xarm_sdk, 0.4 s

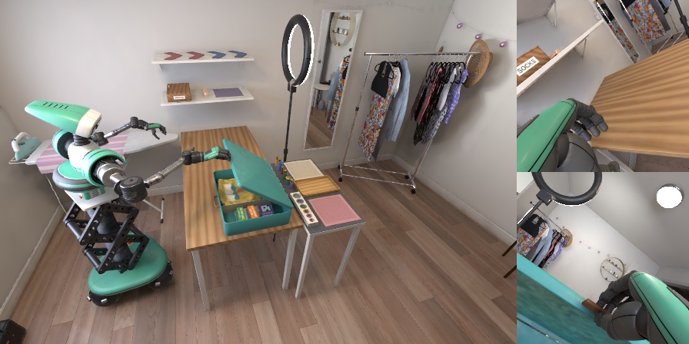R 546 -576 1146, 63 -43 -65, 53 -38 76, 2, tips 16 47 123, 21 64 125, 4 65 125, -13 64 122, -28 64 109. L 570 147 1046, 31 -2 -95, -95 3 -31, 44, tips 15 -17 124, 21 -76 125, 4 -77 125, -13 -77 121, -27 -79 109. Base. Camera -277 -1449 1895, 65 50 -58, 62 -78 2
right.set_servo_cartesian([546.2, -575.8, 1145.9, 130.5, -0.5, 55.1])
right.set_gripper_position(19)
right.move_thumb(15.8, 47.4, 123.0)
right.move_index(21.1, 63.9, 125.0)
right.move_middle(3.8, 65.2, 124.9)
right.move_ring(-12.8, 64.4, 122.0)
right.move_little(-27.8, 64.1, 108.7)
left.set_servo_cartesian([569.8, 147.1, 1046.4, -162.0, -0.3, -91.9])
left.set_gripper_position(391)
left.move_thumb(15.0, -17.3, 124.1)
left.move_index(21.0, -76.2, 125.1)
left.move_middle(3.7, -76.7, 125.1)
left.move_ring(-12.6, -76.7, 121.4)
left.move_little(-27.5, -78.7, 109.3)
base.move(0.0, 0.0, 0.0)

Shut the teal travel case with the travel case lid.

right.set_servo_cartesian([518.7, -556.8, 1091.5, 126.5, -0.4, 54.7])
right.set_gripper_position(0)
right.move_thumb(18.4, 59.7, 117.7)
right.move_index(20.1, 57.8, 123.0)
right.move_middle(3.9, 63.7, 124.0)
right.move_ring(-12.8, 62.4, 120.8)
right.move_little(-27.7, 64.0, 108.7)
left.set_servo_cartesian([570.1, 147.1, 1046.0, -162.0, -0.3, -91.9])
left.set_gripper_position(393)
left.move_thumb(15.4, -17.8, 124.2)
left.move_index(21.0, -76.1, 125.1)
left.move_ring(-12.6, -77.2, 121.4)
left.move_little(-27.4, -78.9, 109.3)
base.move(-0.1, 0.0, 0.0)
